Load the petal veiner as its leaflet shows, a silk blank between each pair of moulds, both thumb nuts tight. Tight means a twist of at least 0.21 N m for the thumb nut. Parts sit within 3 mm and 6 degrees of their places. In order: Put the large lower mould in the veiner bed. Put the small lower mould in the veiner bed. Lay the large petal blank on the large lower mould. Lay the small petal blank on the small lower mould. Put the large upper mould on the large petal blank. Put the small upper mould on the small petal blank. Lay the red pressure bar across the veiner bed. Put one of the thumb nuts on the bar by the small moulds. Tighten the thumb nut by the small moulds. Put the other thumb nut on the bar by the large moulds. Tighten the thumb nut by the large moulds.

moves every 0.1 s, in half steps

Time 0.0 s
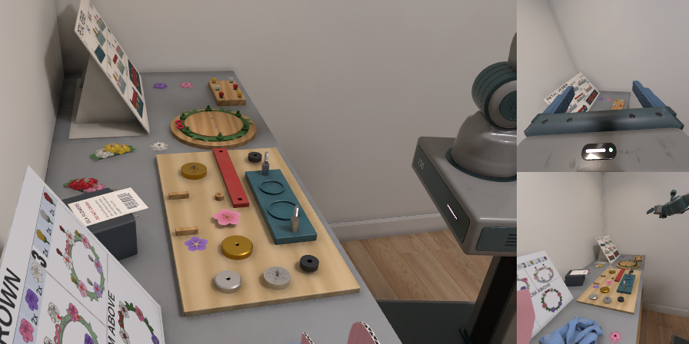C530 R537531540438507578578516561110e655492497

hold
R488496496502496500500
R470488490504492502500
R446480479506484502500
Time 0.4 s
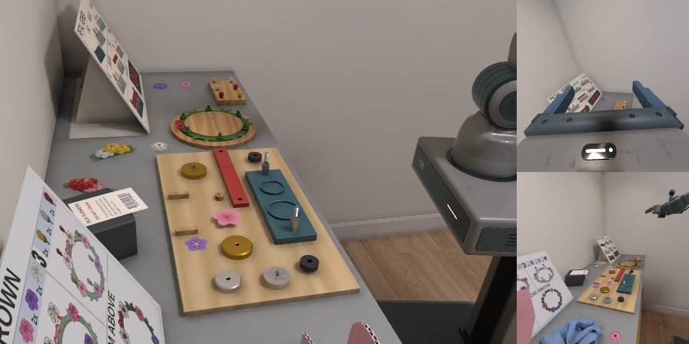C530 R533529539435505576575515564110e653491497

R424472469508476502496
R406472457510470500500
R393474447512464498500
R387480439512460496500
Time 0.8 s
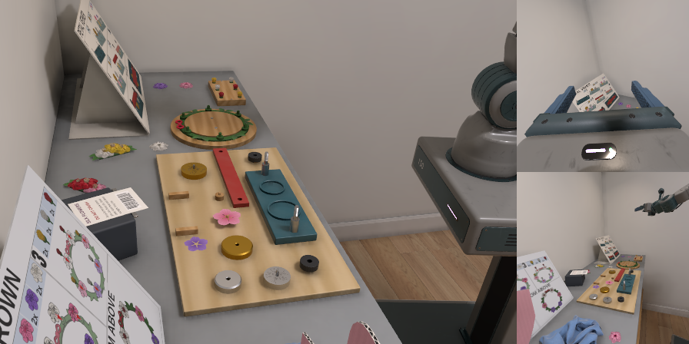C530 R514524530420501560560510580106e644490498

R389490435512458494495
R391502431512458490500
R391516427512458484497
R397532423512458480500
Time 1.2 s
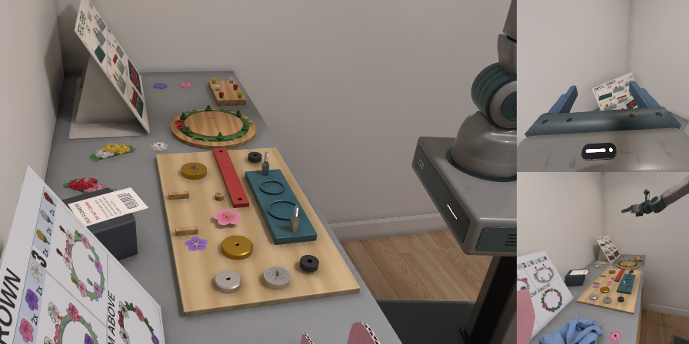C530 R492525516407504535535499594098e630489499

R403548423510458476497
R413564429510458470500
R421578435510460466496
R433594443510464462500
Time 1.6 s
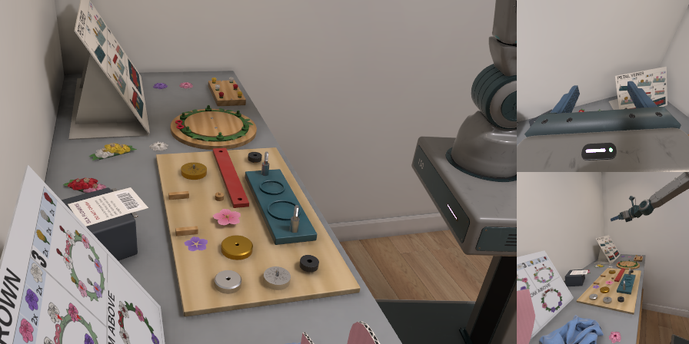C530 R474538502403523510507487599091e615491500

R445608449510468456497
R458618462511472454500
R470624472511476452497
R480628484511480452500
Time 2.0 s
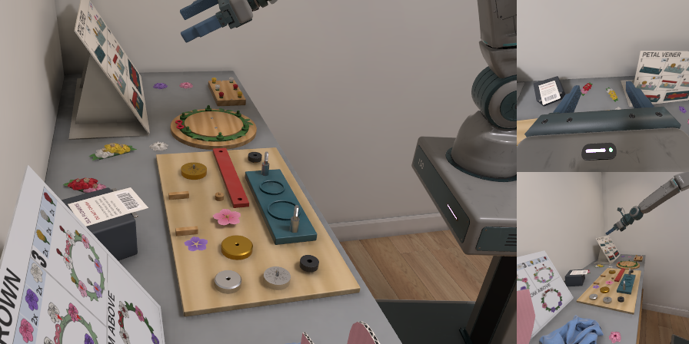C530 R466563495415553495483481597085e599496501

R490630490509484452497
R500630498505492452500
R508630500499498452500
R512630498495500452500e428544497
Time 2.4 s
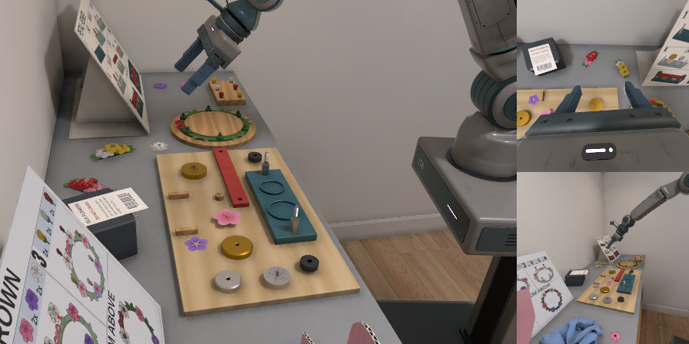C530 R466589494438578492473487595082e583503498

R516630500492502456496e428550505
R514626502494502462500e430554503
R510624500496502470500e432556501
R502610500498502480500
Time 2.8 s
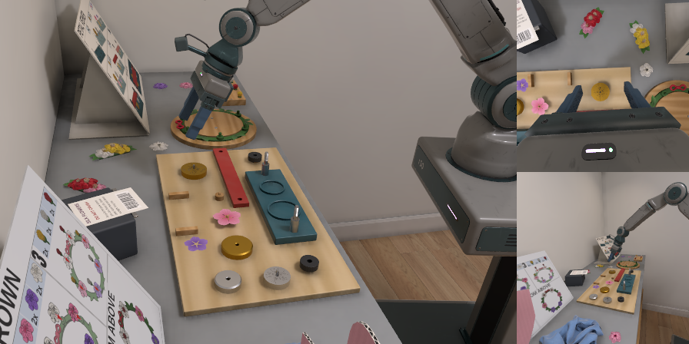C530 R469615494459591490472498596078e569514499

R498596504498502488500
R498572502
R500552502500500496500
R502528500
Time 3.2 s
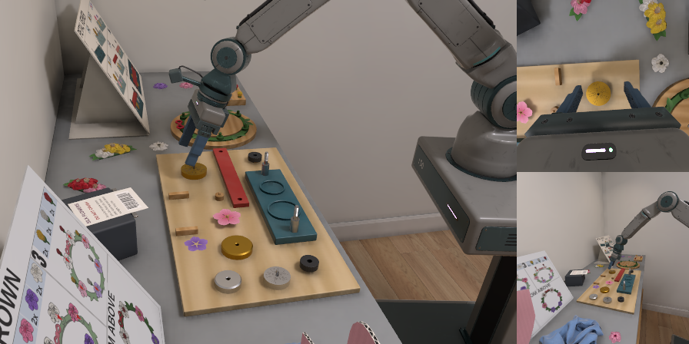C530 R468628494463592490473500596078e561522499

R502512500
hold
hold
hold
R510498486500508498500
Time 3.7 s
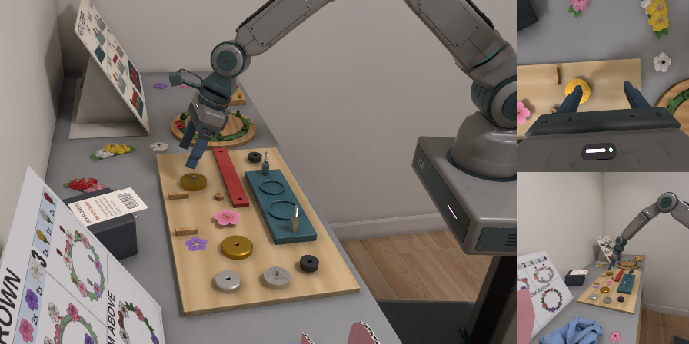C530 R468630494463592490472500596078e560522499

R522498472500514494500
R526498466502516494500
R520500476502512496500
R510500488
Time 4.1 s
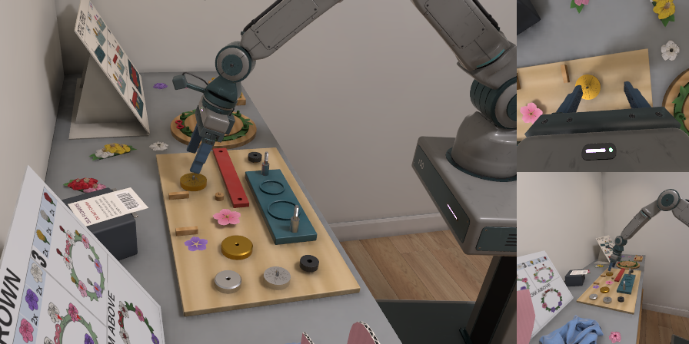C530 R473629489465594494482500598078e563520491

R504500496500502498500
hold
hold
hold
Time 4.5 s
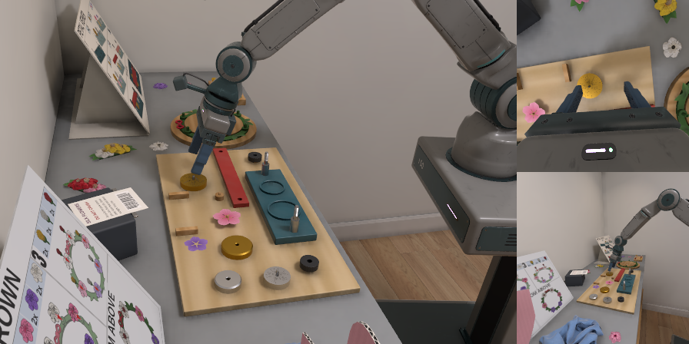C530 R473629489466594494483500598078e563520490

R500496492500478500500
R500490482500454500500
R500490480500442500500
R500494480500440500500
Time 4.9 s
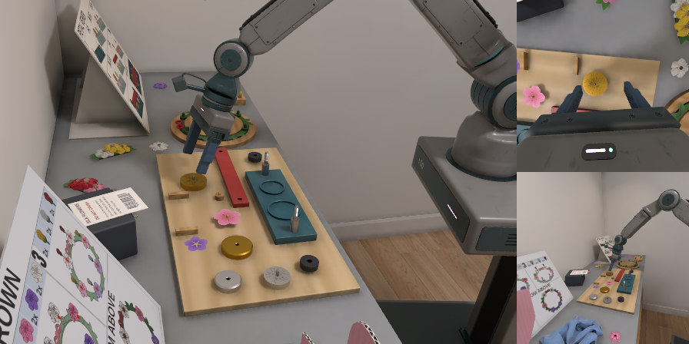C530 R473628486469594486459500591078e562520497

R500498480498440500500
R500500480498442500500
R498500478498444500500
R500500476500450500500
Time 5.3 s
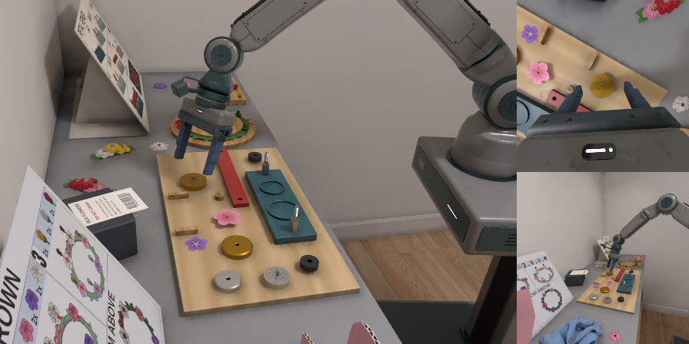C530 R473628481478594473422500563078e560524505

R500500486500470500500
hold
hold
hold
hold
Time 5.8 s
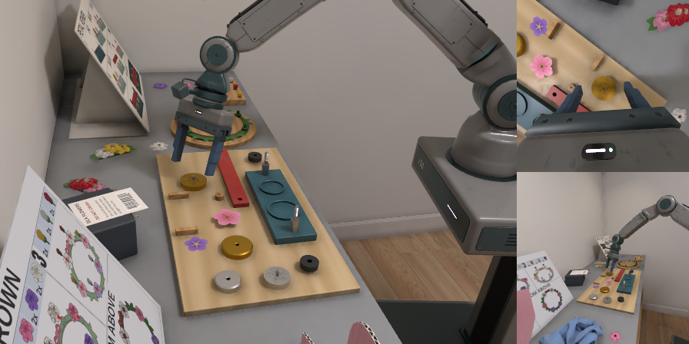C530 R473628480480594472417500556078e558525507

R500516500
R500530500
R500538502
R500530502
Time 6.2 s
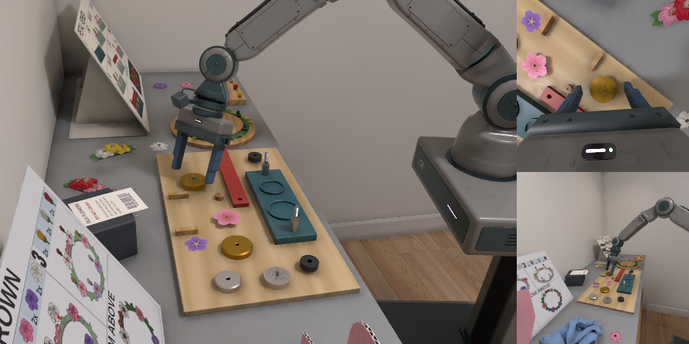C530 R473632480480594471417500556078e557528507

R500522500
R500514500
R500506500
hold
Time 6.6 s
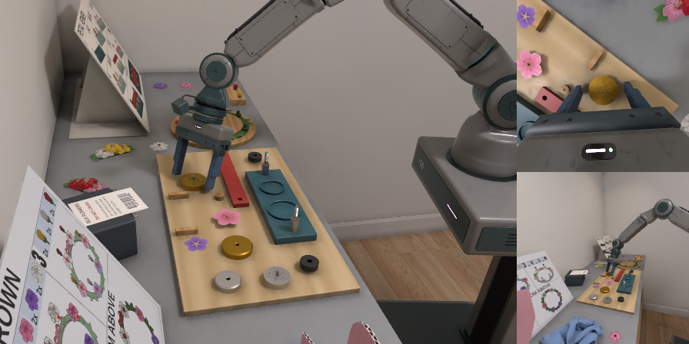C530 R473636480480594471417500556078e555529507

hold
R500500500500500500469
hold
hold
